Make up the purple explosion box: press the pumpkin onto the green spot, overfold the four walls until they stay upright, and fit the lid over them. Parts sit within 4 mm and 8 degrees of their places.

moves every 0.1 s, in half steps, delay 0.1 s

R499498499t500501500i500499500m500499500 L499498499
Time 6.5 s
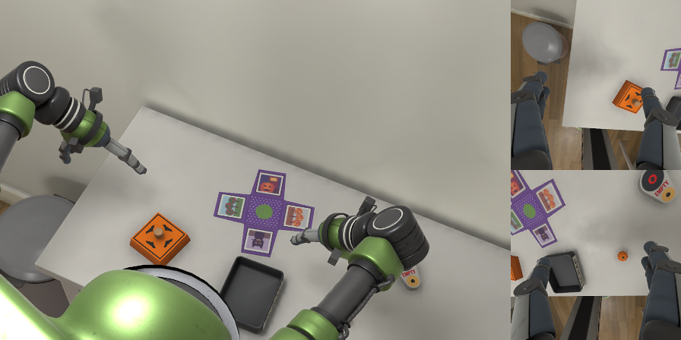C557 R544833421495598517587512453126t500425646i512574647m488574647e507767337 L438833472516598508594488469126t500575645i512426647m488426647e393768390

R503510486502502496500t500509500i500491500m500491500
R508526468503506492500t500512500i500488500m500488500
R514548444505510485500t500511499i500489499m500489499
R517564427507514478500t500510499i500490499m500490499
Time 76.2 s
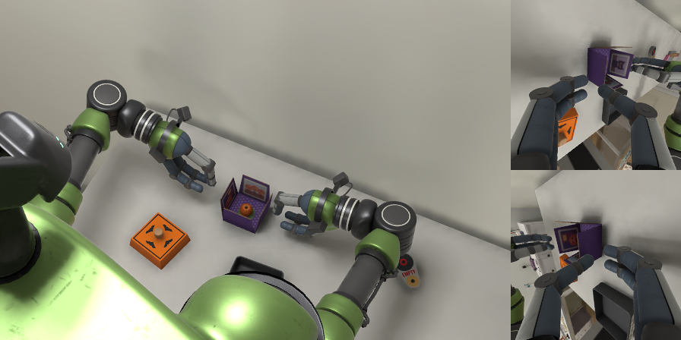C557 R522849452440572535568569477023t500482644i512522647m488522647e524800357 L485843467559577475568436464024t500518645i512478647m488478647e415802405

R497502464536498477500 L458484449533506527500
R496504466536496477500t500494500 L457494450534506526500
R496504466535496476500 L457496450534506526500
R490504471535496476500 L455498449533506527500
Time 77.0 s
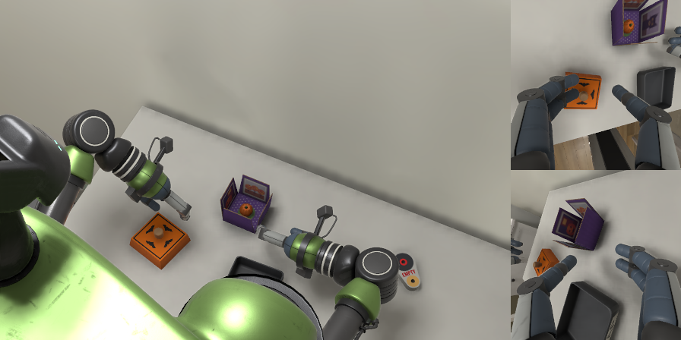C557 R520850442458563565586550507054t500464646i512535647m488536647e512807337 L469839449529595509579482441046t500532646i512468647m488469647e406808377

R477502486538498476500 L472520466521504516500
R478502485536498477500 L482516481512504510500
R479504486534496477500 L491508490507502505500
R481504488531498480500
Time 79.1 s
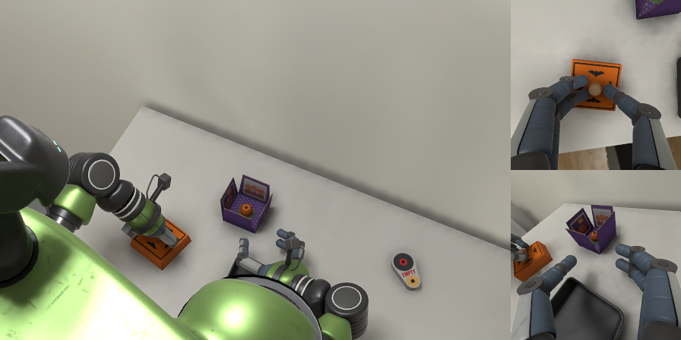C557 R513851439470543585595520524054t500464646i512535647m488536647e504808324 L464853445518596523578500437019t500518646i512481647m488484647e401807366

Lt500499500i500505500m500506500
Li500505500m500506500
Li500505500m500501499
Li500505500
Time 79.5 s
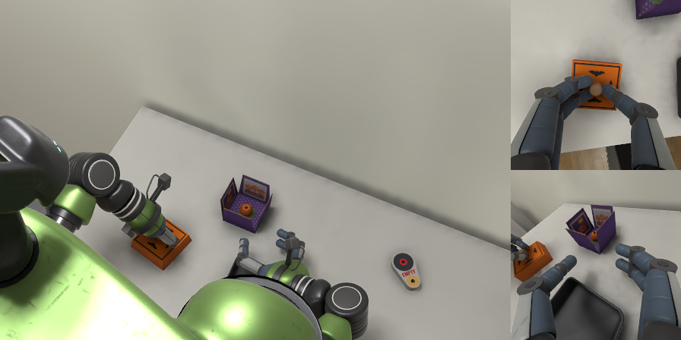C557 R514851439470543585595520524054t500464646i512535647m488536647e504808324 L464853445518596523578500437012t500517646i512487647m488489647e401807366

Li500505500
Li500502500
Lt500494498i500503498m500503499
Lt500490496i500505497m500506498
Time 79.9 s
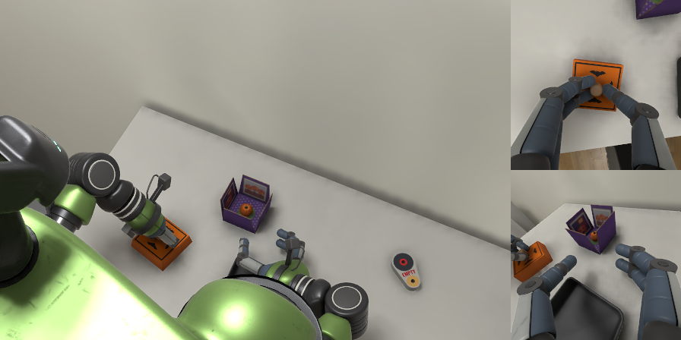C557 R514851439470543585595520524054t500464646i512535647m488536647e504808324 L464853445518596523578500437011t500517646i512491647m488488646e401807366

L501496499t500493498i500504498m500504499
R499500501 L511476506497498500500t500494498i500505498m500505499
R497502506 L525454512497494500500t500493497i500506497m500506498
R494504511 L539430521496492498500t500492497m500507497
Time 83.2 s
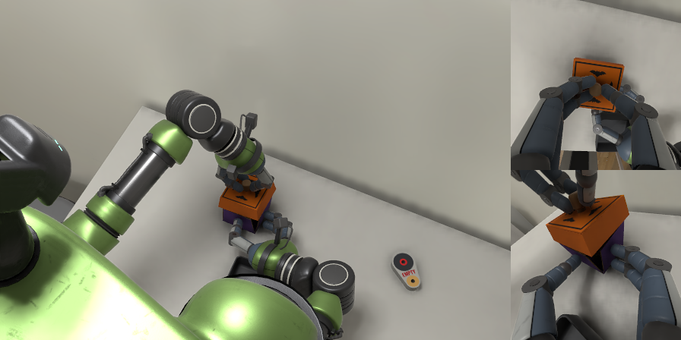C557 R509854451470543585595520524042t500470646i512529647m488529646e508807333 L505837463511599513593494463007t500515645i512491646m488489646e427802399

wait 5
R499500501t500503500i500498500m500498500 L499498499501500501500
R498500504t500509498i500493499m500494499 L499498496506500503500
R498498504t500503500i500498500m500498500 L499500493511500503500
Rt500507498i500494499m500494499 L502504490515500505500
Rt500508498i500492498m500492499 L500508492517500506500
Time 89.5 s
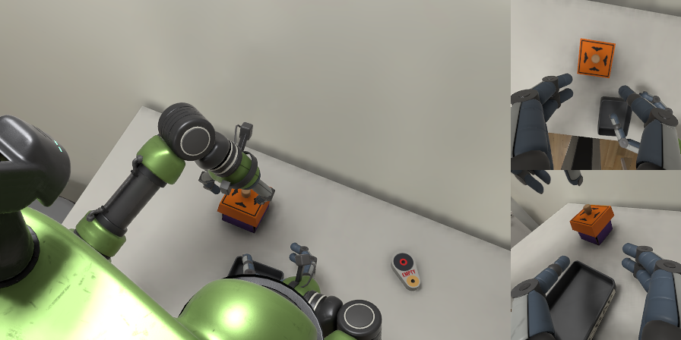C557 R517846429469543585595520525074t500454645i512545647m488545647e499807319 L502826452508597524593502462065t500542646i512460646m488460646e423804390

hold
hold
hold
hold
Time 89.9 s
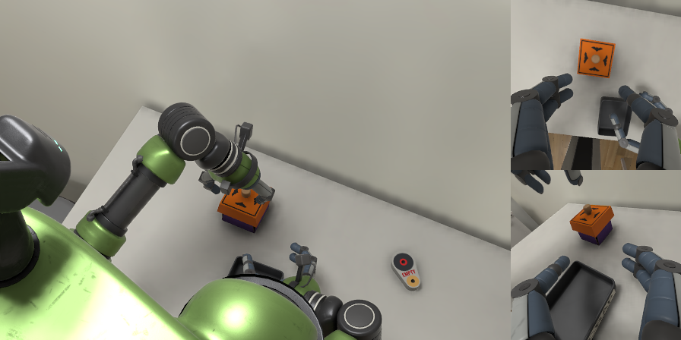C557 R517846429469543585595520525074t500454645i512545647m488545647e499807319 L502826452508597524593502462065t500542646i512460646m488460646e423804390

done
